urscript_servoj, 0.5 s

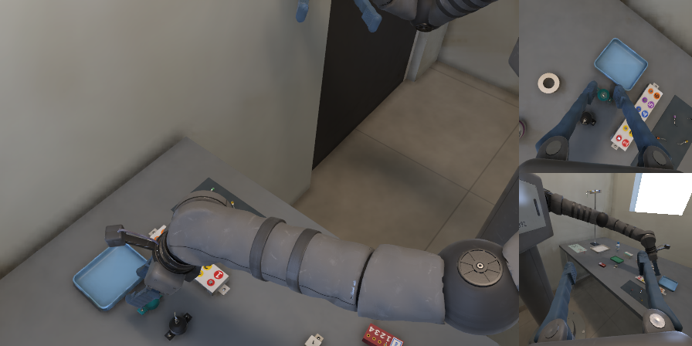R joints 6 38 20 113 -88 110 -103, 394 -250 317, 5 100 -7, 97 -3 23, 124. L joints 76 13 -90 49 -124 58 5, 790 84 59, 47 -18 -86, -35 -94 0, 34. Camera 653 503 831, -10 -63 -77, -99 16 -1
servoj([0.1037, 0.6691, 0.3411, 1.9670, -1.5346, 1.9196, -1.8057]) # right
rq_move(0) # right
servoj([1.3205, 0.2334, -1.5683, 0.8511, -2.1665, 1.0104, 0.0814]) # left
rq_move(185) # left

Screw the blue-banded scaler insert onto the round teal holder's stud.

servoj([1.4380, 0.5047, -1.6063, 1.4584, -2.5045, 1.1120, 0.5784]) # left
rq_move(132) # left
